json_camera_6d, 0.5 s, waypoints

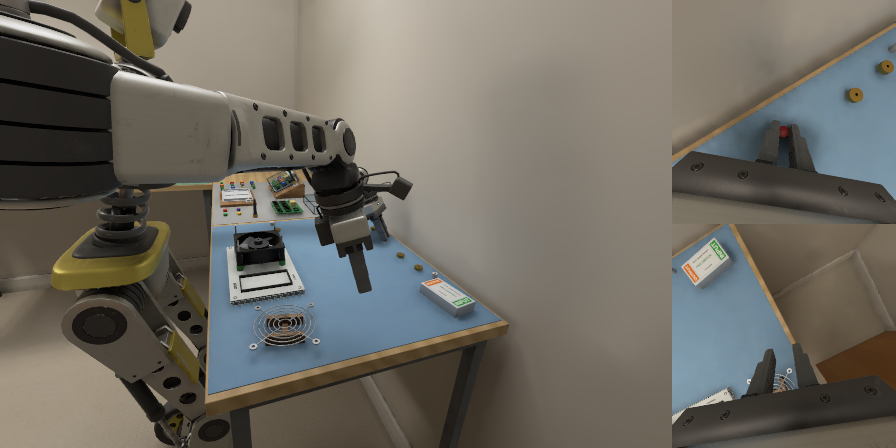R 40 85 473, 25 90 37, 9 36 -93, 25. L 159 38 988, 41 90 12, -42 30 -86, 14. Base. Camera 399, 5 -93 -36
{"right": {"position": [0.040, 0.085, 0.473], "rotation": [0.965, -0.263, -0.007, 0.090, 0.356, -0.930], "gripper": 0.025}, "left": {"position": [0.159, 0.038, 0.988], "rotation": [0.809, -0.306, -0.502, -0.416, 0.304, -0.857], "gripper": 0.014}, "base": [0.000, 0.000, 0.000]}

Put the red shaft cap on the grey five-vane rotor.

{"right": {"position": [0.040, 0.084, 0.472], "rotation": [0.964, -0.267, 0.002, 0.101, 0.359, -0.928], "gripper": 0.025}, "left": {"position": [0.120, 0.016, 0.958], "rotation": [0.766, -0.250, -0.592, -0.526, 0.286, -0.801], "gripper": 0.000}, "base": [0.000, 0.000, 0.000]}
